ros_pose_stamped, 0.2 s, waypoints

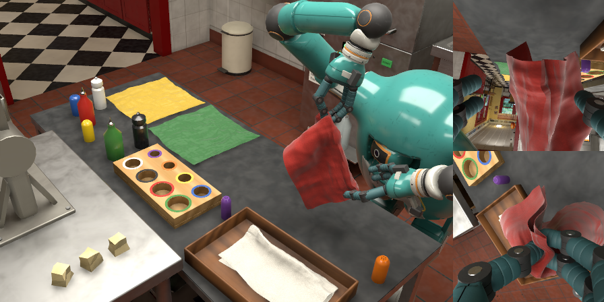R 429 -56 331, 33 -18 -93, -82 44 -37, 0, tips 0 6 141, 12 17 144, -12 15 146. L 396 63 183, -1 -85 -53, 100 3 -6, 88, tips 0 53 145, 12 -52 146, -12 -52 147. Base. Camera 1233 515 902, -55 -61 -57, -75 66 0
right_pose: {position: {x: 0.4288, y: -0.0556, z: 0.3307}, orientation: {x: -0.505, y: 0.842, z: -0.164, w: 0.097}}
right_gripper: {position: 0.0000}
right_thumb: {thumb_x: 0.0000, thumb_y: 0.0064, thumb_z: 0.1406}
right_index: {index_x: 0.0115, index_y: 0.0170, index_z: 0.1440}
right_middle: {middle_x: -0.0115, middle_y: 0.0151, middle_z: 0.1456}
left_pose: {position: {x: 0.3957, y: 0.0630, z: 0.1832}, orientation: {x: 0.599, y: 0.638, z: -0.355, w: 0.329}}
left_gripper: {position: 0.0881}
left_thumb: {thumb_x: 0.0000, thumb_y: 0.0534, thumb_z: 0.1453}
left_index: {index_x: 0.0115, index_y: -0.0519, index_z: 0.1464}
left_middle: {middle_x: -0.0115, middle_y: -0.0518, middle_z: 0.1466}
base: {forward: 0.0000, left: 0.0000, turn_left: 0.000}

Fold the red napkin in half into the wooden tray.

right_thumb: {thumb_x: 0.0000, thumb_y: 0.0246, thumb_z: 0.1274}
right_index: {index_x: 0.0115, index_y: 0.0020, index_z: 0.1380}
right_middle: {middle_x: -0.0115, middle_y: -0.0065, middle_z: 0.1361}
left_pose: {position: {x: 0.3973, y: 0.0482, z: 0.1742}, orientation: {x: 0.600, y: 0.637, z: -0.355, w: 0.330}}
left_gripper: {position: 0.0916}
left_thumb: {thumb_x: 0.0000, thumb_y: 0.0554, thumb_z: 0.1453}
left_index: {index_x: 0.0115, index_y: -0.0529, index_z: 0.1463}
left_middle: {middle_x: -0.0115, middle_y: -0.0529, middle_z: 0.1466}
